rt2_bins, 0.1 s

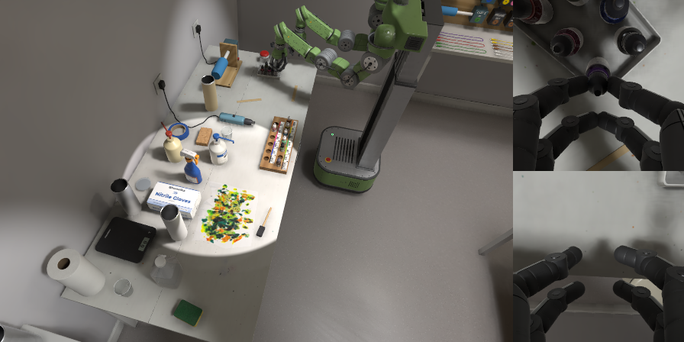R 509 -208 90, 2 1 -100, 99 10 3, 28, tips 19 -22 147, 18 22 147, -18 22 147, -18 -22 147. L 590 -36 74, 0 0 -100, -70 -71 0, 12, tips 18 13 146, 18 -15 146, -18 -6 143, -18 5 143. Base. Camera 312 1610 1328, 14 -56 -82, -97 -25 1

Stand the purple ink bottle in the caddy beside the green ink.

0 128 128 128 128 128 128 199 128 128 128 128 128 128 128 128 128 128 128 128 128 137 137 128 128 131 255 128 128 128 128 127 128 128 128 128 128 128 128 128 128 128
